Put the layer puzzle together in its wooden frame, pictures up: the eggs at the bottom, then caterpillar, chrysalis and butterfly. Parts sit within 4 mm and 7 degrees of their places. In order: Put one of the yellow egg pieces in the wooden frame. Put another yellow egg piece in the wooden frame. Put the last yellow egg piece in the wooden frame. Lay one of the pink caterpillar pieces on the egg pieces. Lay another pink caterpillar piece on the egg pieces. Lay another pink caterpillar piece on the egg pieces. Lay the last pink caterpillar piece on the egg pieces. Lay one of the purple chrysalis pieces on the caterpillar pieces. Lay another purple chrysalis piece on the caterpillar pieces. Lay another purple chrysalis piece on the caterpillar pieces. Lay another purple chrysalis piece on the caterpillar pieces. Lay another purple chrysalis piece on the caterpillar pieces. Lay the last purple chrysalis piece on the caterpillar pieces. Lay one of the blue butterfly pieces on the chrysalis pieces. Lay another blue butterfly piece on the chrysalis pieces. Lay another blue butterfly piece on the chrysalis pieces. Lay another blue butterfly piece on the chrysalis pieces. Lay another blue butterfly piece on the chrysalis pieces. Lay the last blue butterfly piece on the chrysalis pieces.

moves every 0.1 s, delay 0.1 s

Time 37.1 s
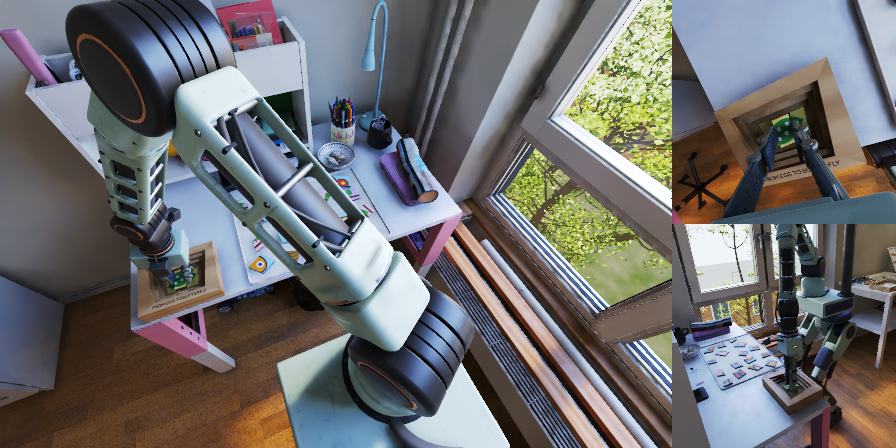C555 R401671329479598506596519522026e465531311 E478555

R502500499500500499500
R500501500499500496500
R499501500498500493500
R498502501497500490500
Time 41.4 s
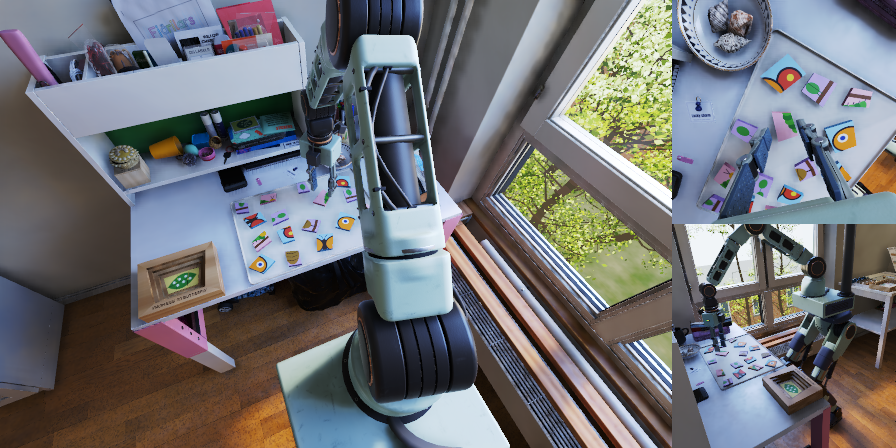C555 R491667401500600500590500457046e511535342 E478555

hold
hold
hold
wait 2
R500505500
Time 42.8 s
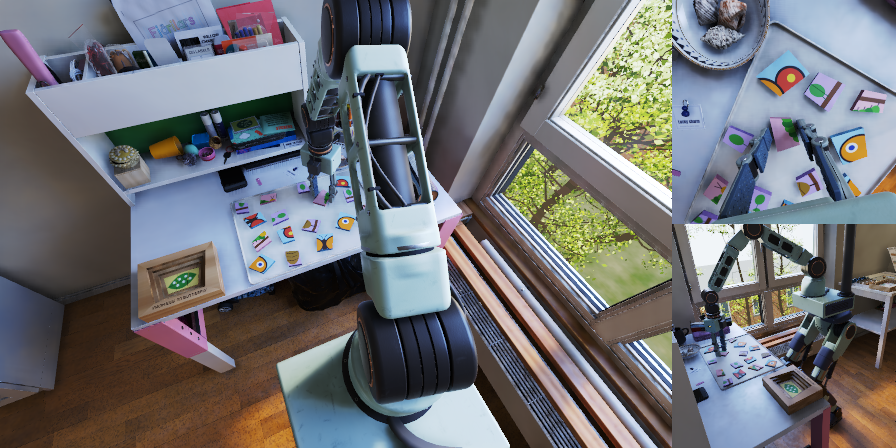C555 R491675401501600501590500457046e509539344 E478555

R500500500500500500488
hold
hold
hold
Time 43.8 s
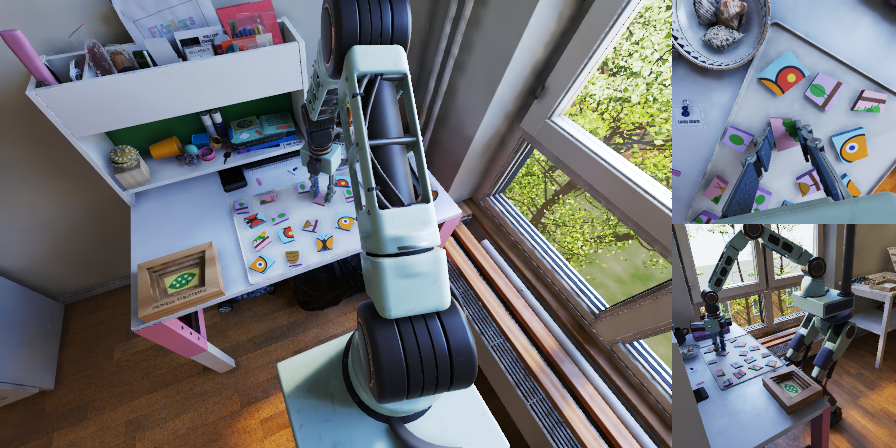C555 R491675402501600501590500457037e509539345 E478555

R496472497500501501500
R490469492500502501500
R480475485501504501500
R470488477501506502500
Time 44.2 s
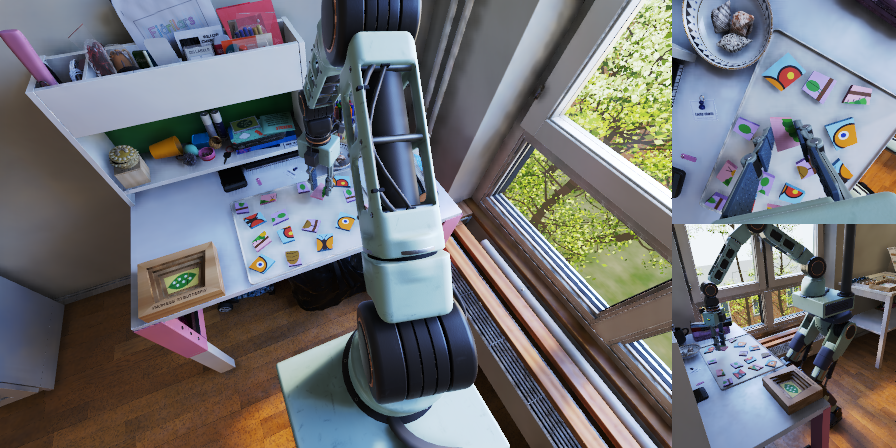C555 R489664400500600502589501455037e510532339 E478555

R462496471501508503500e486487485
R459499469501508503500
R457500467501509503500
R456500467501509504500
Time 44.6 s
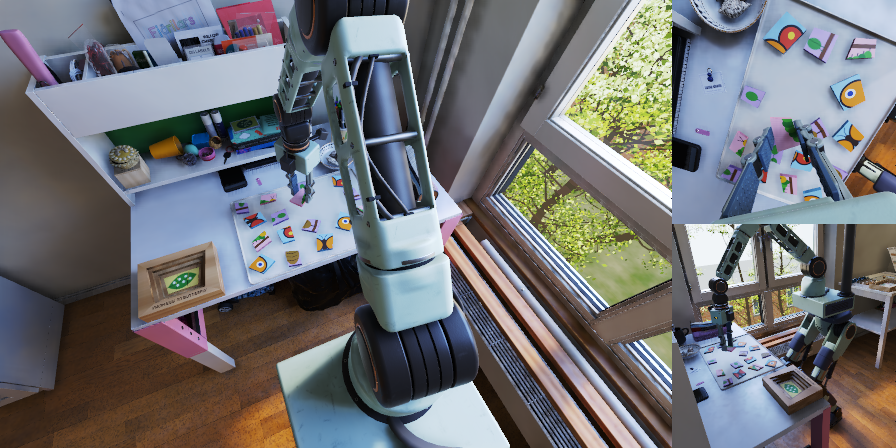C555 R473661388496600504584505446037e503526332 E478555

R457500467502509504500
R457500467502508503500
R456500467502508503500
R457500468502508503500
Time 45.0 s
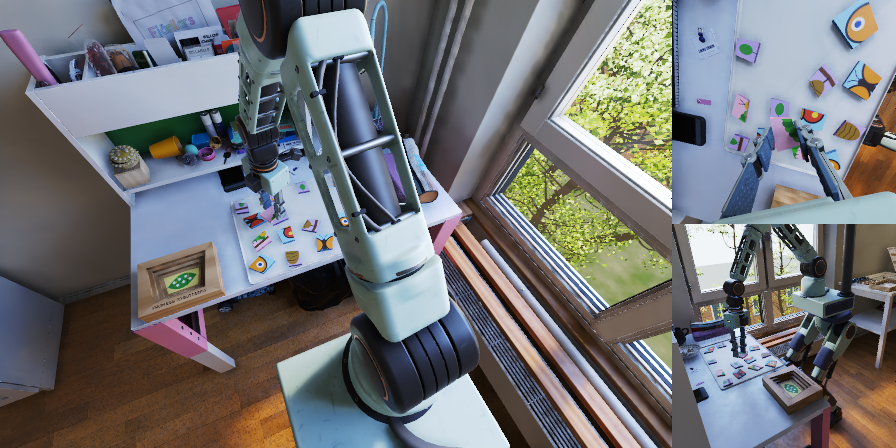C555 R454661374492599508576511436037e492522324 E478555

R458500468503509503500
R456500467503509503500
R457500468503508503500
R456500467503509503500
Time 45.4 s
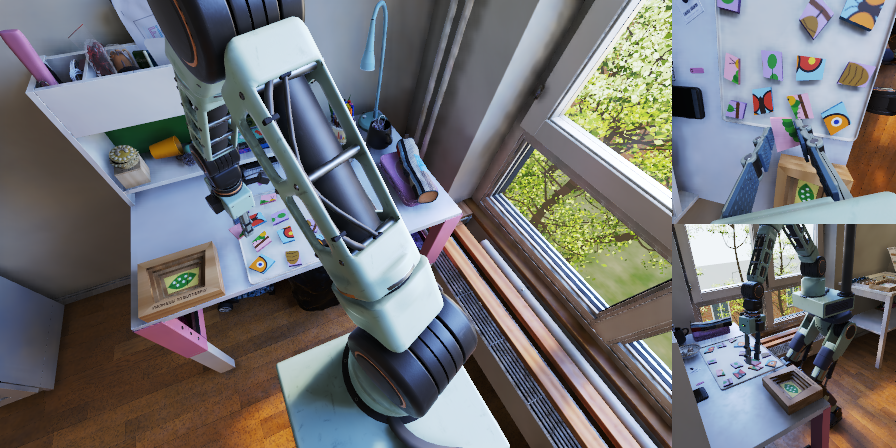C555 R436661360489599513566517427037e479521313 E478555

R457500468503509503500
R457500468503508502500
R456500467503508502500e473508464
R457500468503509502500
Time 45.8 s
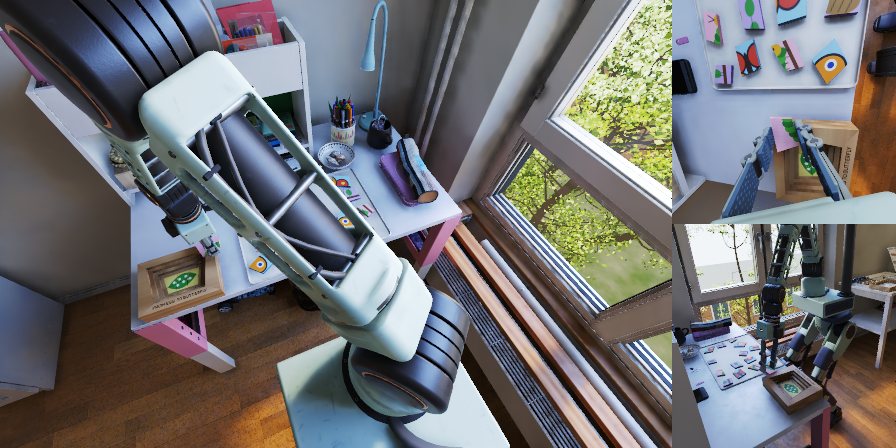C555 R417661346487597519555523420037e466523297 E478555

R461502471503508503500
R465504474503507502500
R474503480502505502500
R484501488502503501500
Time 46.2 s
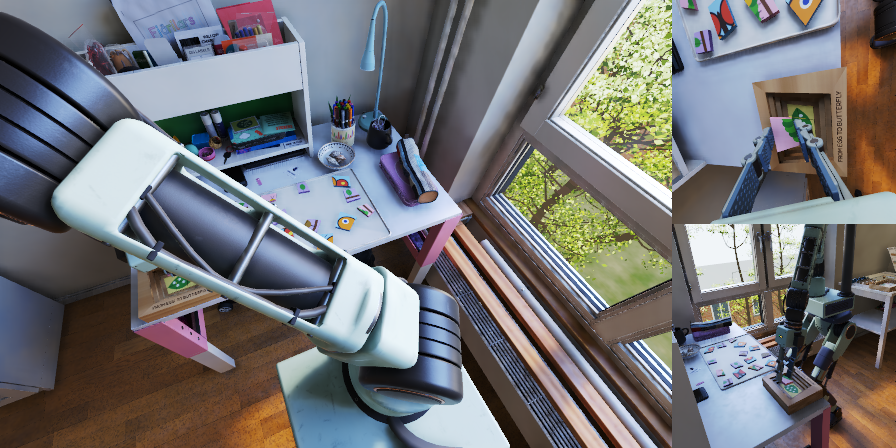C555 R399662333487596524545527415037e455528282 E478555

R494500496
hold
hold
R500500500
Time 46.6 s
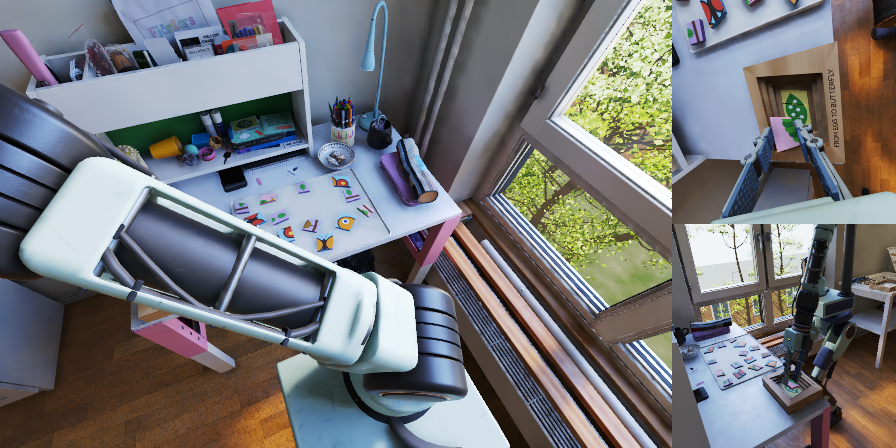C555 R395662329487596526542529414037e453530278 E478555

hold
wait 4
R501500501
hold
hold
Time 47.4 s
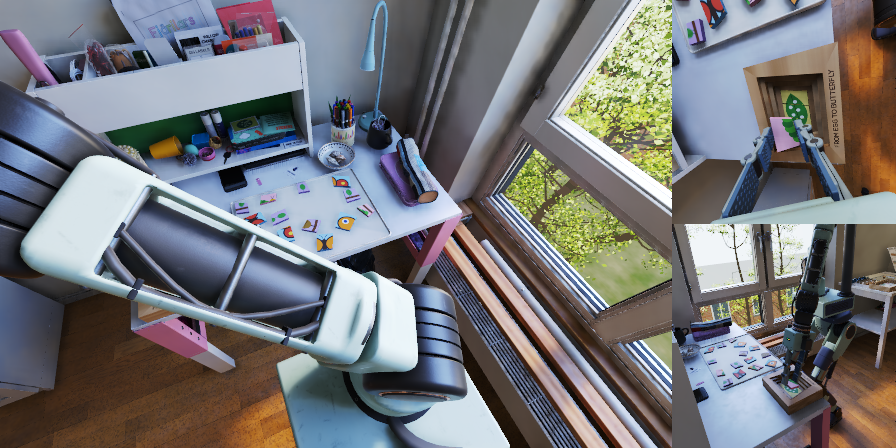C555 R395662330487596526542529414037e453530278 E478555

hold
R500505500
R500510500499501500500
R500513500
R500511500
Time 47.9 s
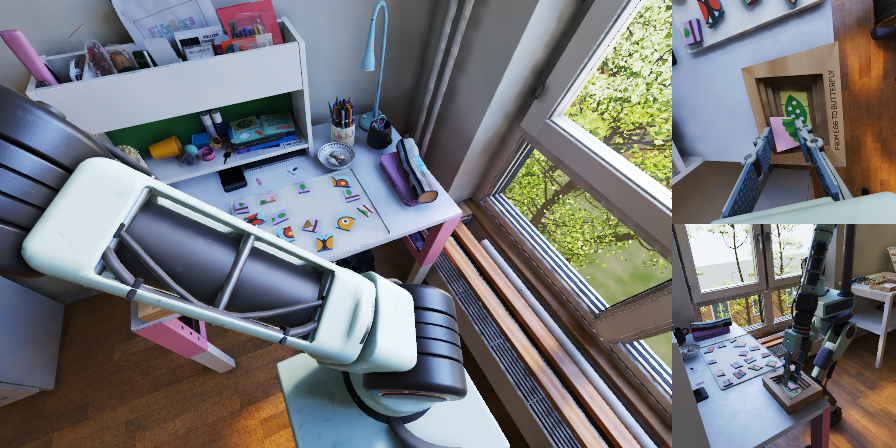C555 R395664330487596526542529414037e452531278 E478555

R500508499
R500505499
R500505499
R500506500
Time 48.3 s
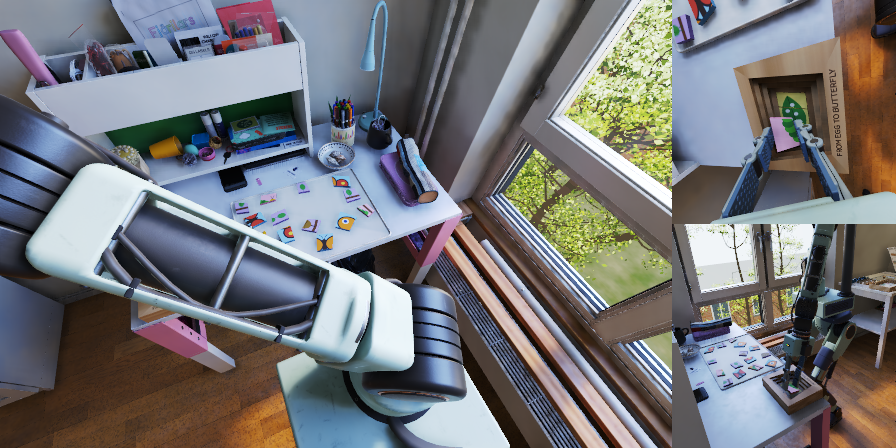C555 R395668330487596526541529414037e450533279 E478555

R500506500
R500504500
hold
R499500500
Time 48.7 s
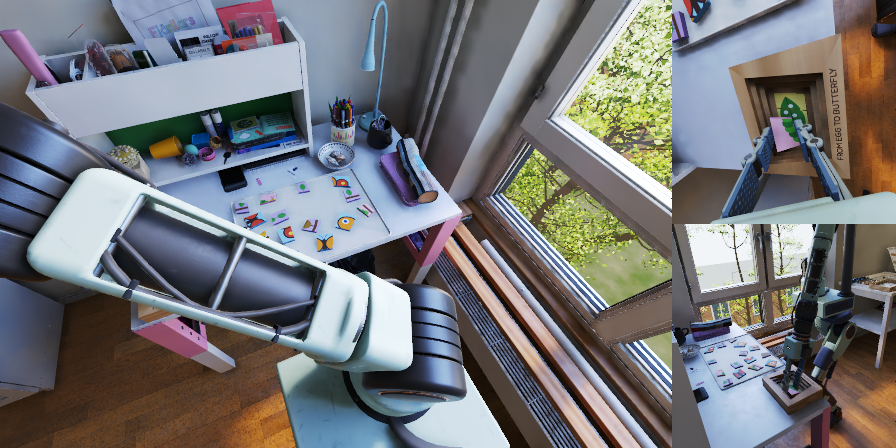C555 R395670329487596526541529414037e449535279 E478555

hold
R500500500500500500510
R500500500500500500505
hold
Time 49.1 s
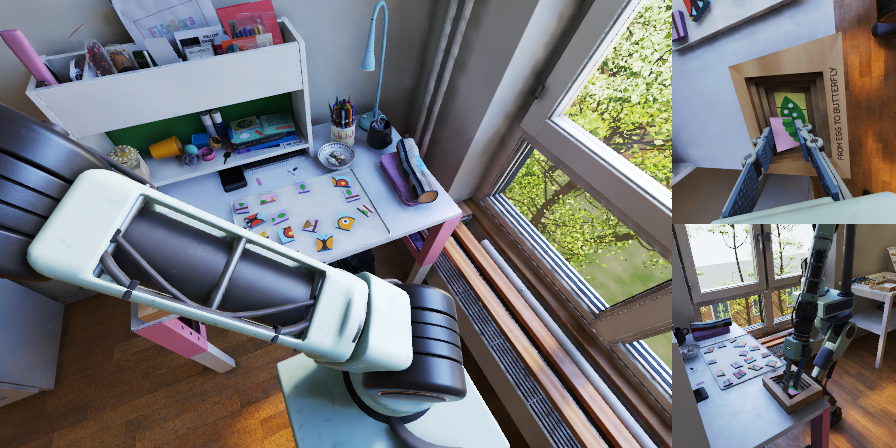C555 R395670329487596525541529414038e449535279 E478555

hold
hold
R499500501
R499500502
hold
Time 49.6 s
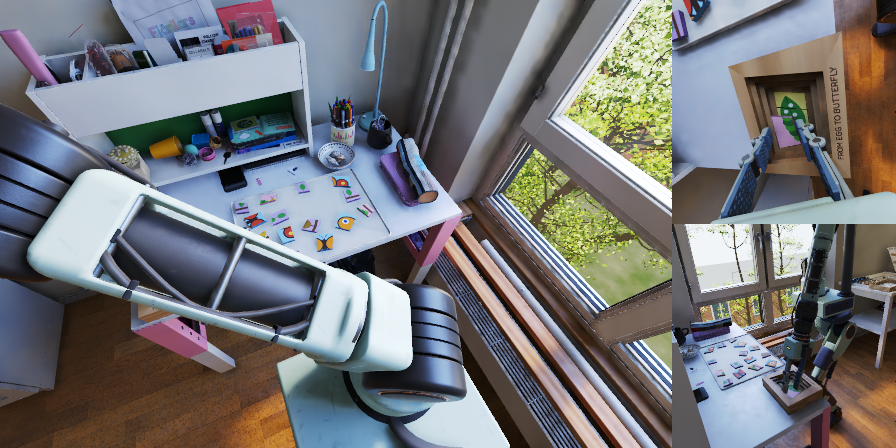C555 R395670330487596525541528414042e449535279 E478555

hold
hold
R500491500
R500482500500500500512
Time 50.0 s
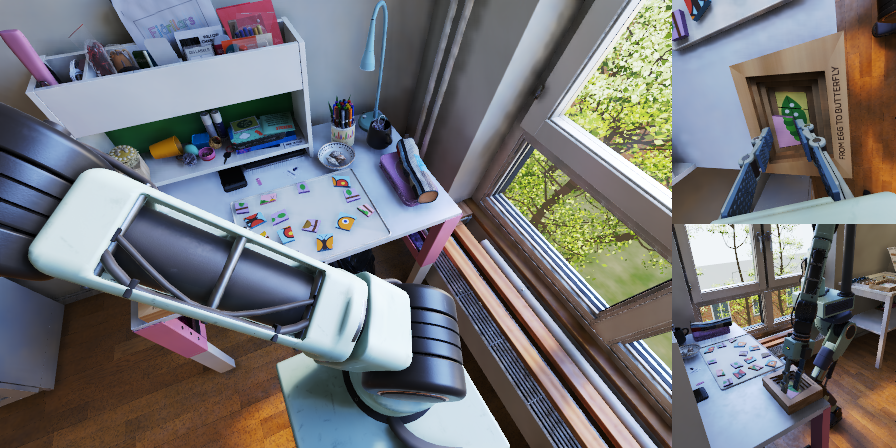C555 R395670330487596525541528413042e449535280 E478555

R500479499
R502484500500499500500
R507490503500494500500
R516497507499488499500
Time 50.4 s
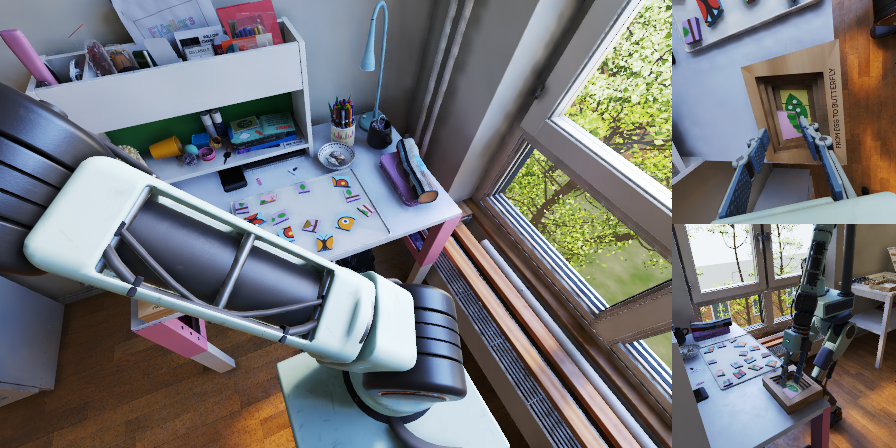C555 R395663330487596525542529414054e453530279 E478555

R528500513498479498500
R539501518498471498500
R545500520497467498500
R547499521497464498500e546488556
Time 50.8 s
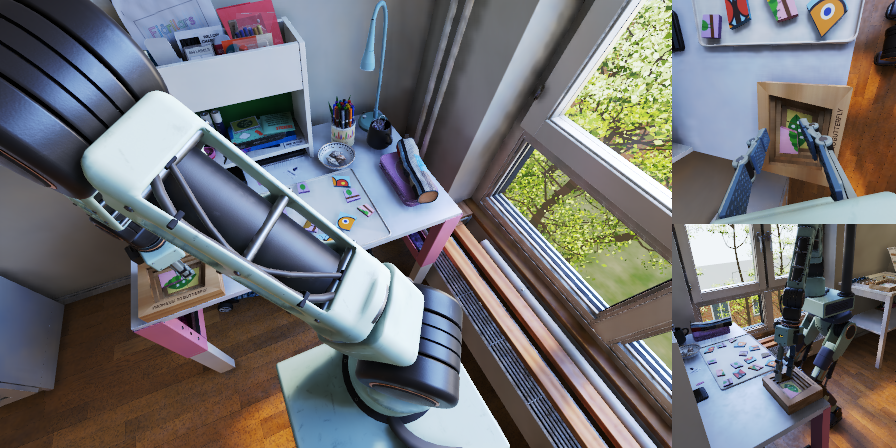C555 R407662335482597519566526430054e462524292 E478555

R548500522498464497500e548492552
R549500521498464497500e550497549
R549500522498464497500e551501544
R551500523499463496500e551504539
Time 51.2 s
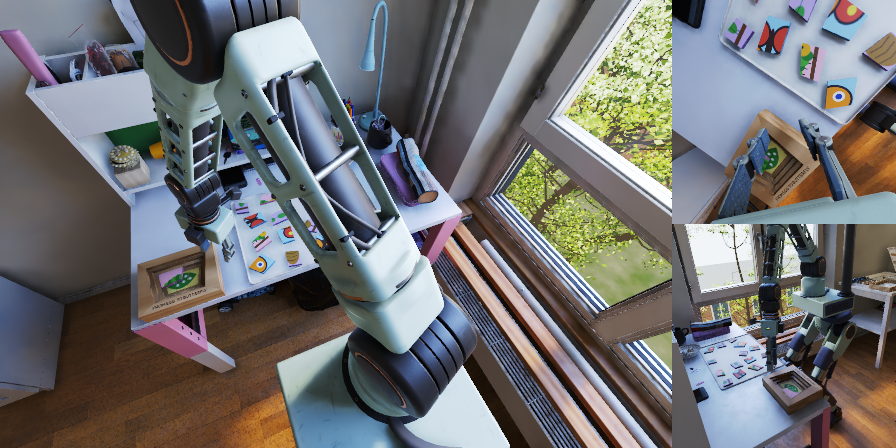C555 R427662344479598506594522472054e483520314 E478555

R551501523500463496500e548506532
R551501523500463497500e545507526
R551500523500463497500e542507521
R550500523501463497500e538507516
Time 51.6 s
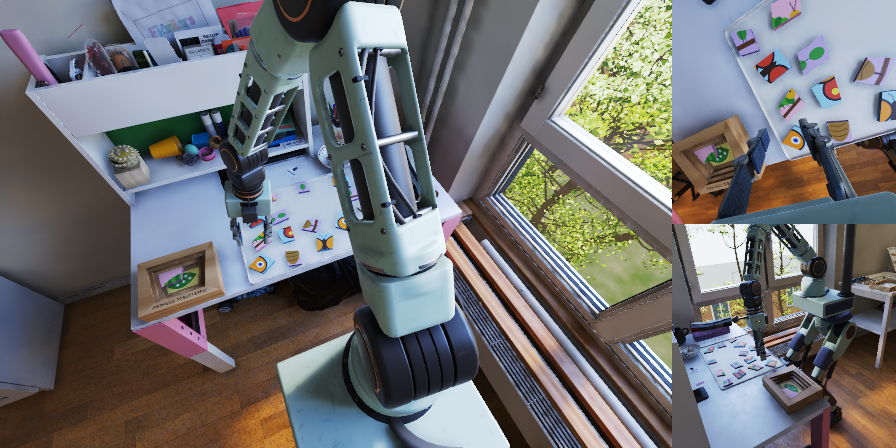C555 R446662353483599497596517520054e504522328 E478555

R551501523502463497500e536507513
R551500524502463497500e535507510
R549500522502463497500
R550500523503462498500
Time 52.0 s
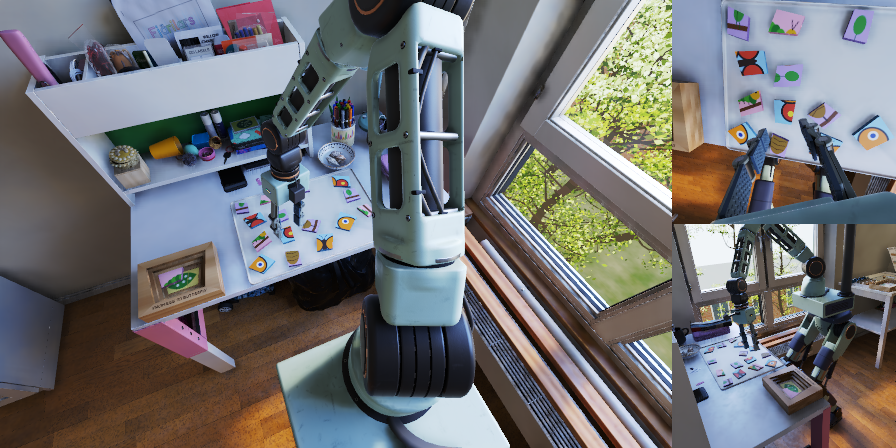C555 R471662364491599491567512573054e520525334 E478555

R550500523503463498500
R549500522503464499500
R549501523503463499500
R550500524504462500500
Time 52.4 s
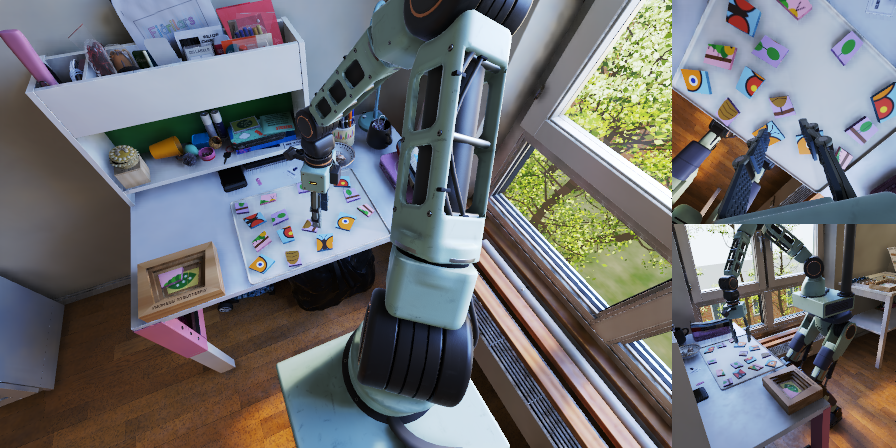C555 R493662374498600493518507598054e535527335 E478555

R550501523503463500500
R549502522503464501500e539512495
R541508519503469501500e535515498
R533513515503475501500e527516500
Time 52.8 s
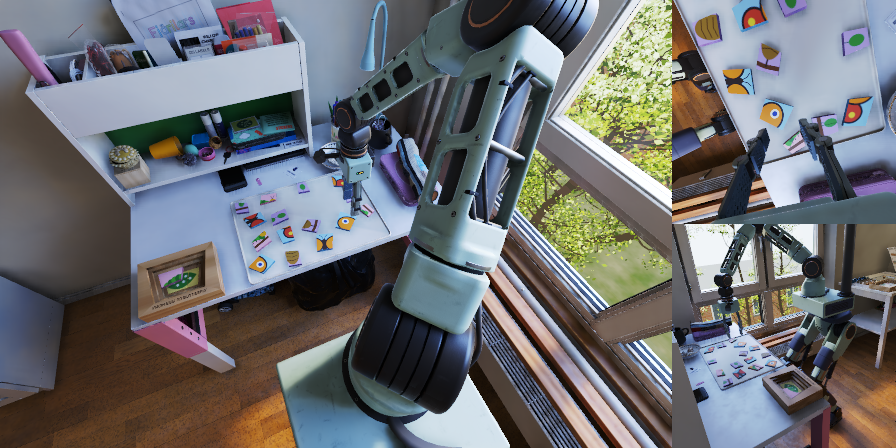C555 R514662384500600497464503593054e551531334 E478555

R519513510502484500500e515513503
R509510505501492500500
R503505502
R501502500
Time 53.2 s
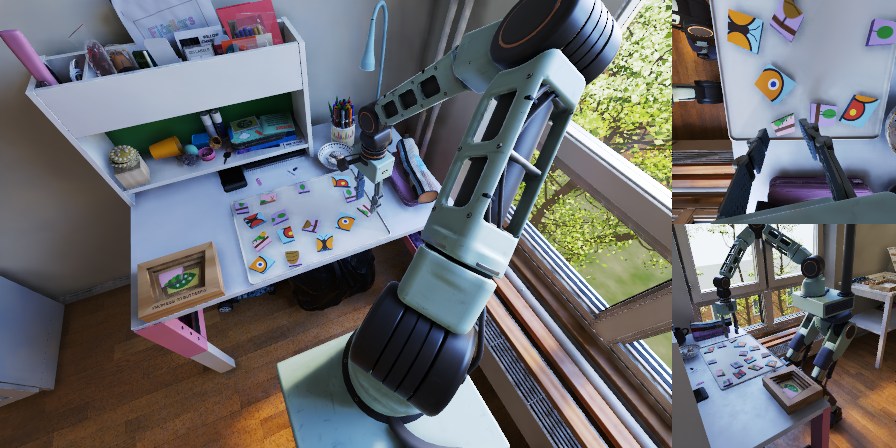C555 R524667388500600500441500581054e560537334 E478555

hold
hold
hold
hold
hold
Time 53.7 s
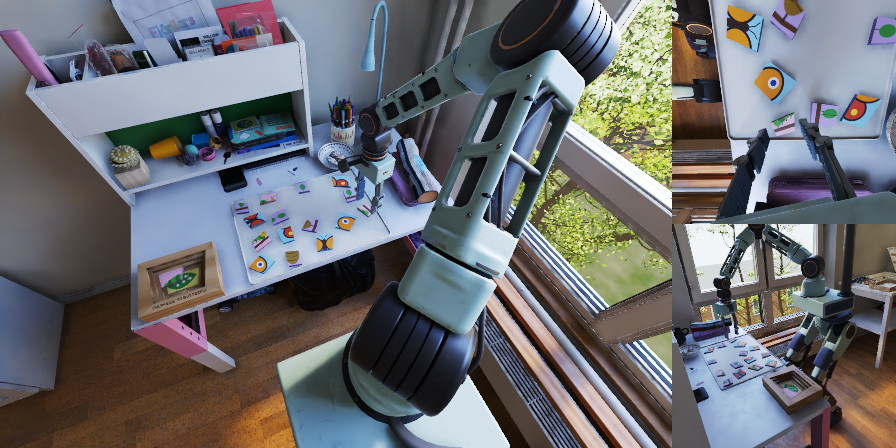C555 R524668388500600500441500581054e559537334 E478555

R500505500
R500510500
R500513500
R500514500500501500500
R500511500
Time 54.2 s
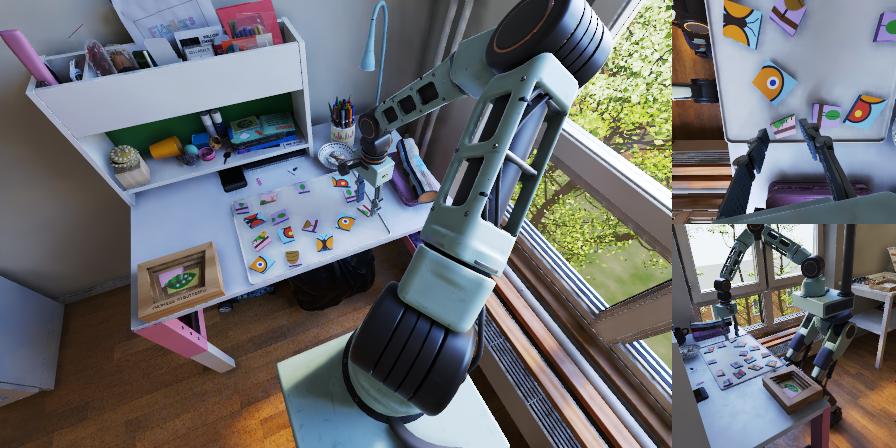C555 R524671388500600500441500581054e559539336 E478555

R500506500
hold
hold
R500500499500500500489
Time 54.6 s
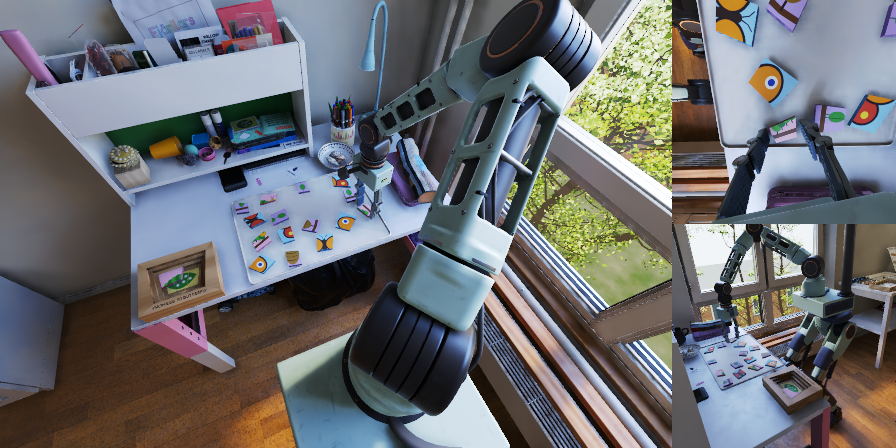C555 R524674388500600500442500581054e559541337 E478555

hold
R500500500
hold
R500500500500500500496
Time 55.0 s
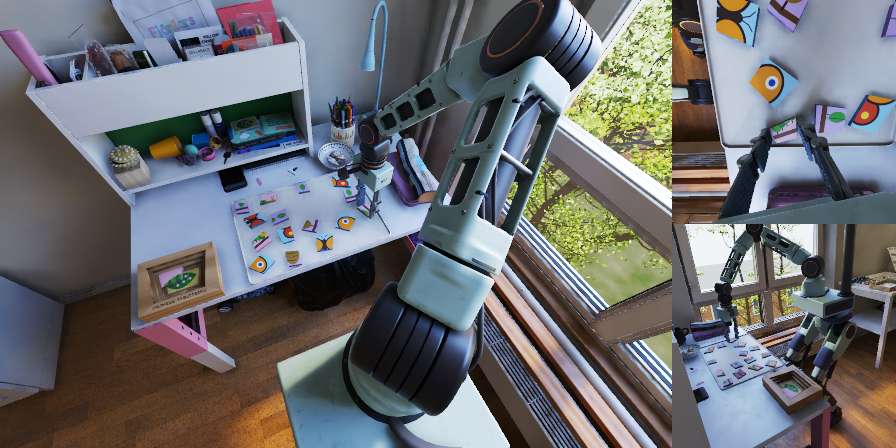C555 R524674388500600500442500581045e559541337 E478555

hold
hold
R499492500
R496483498500501500500
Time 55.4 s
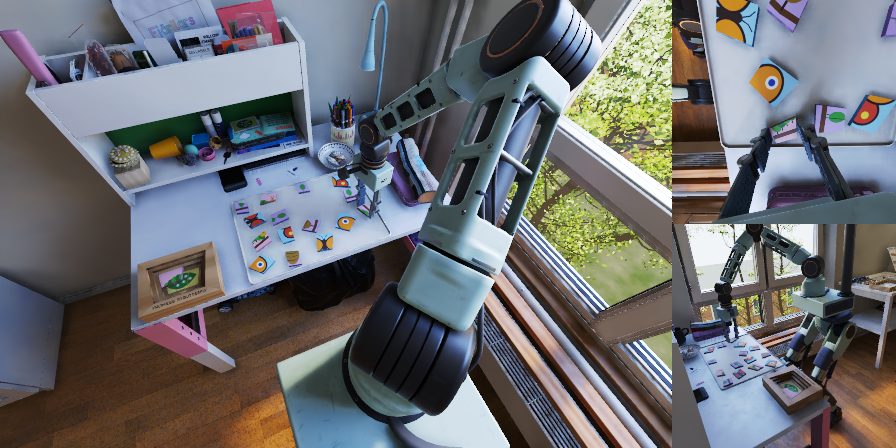C555 R524674388500600500442500581045e559541337 E478555

R488472494499505499500
R479467489499509499500
R466474483498514498500
R458487477498518498500
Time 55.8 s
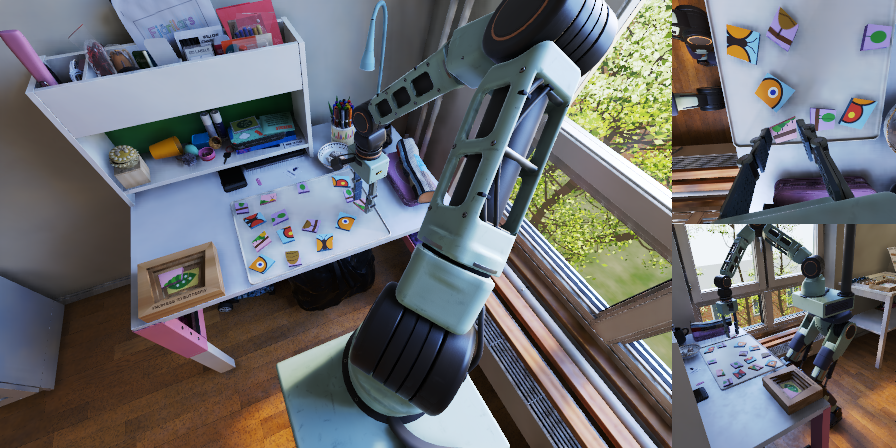C555 R521666387500600500446500584045e555533333 E478555

R451496475498521498500
R450498474497521498500e466494505
R450500474497521499500e468497506
R450501473497521499500e467497504
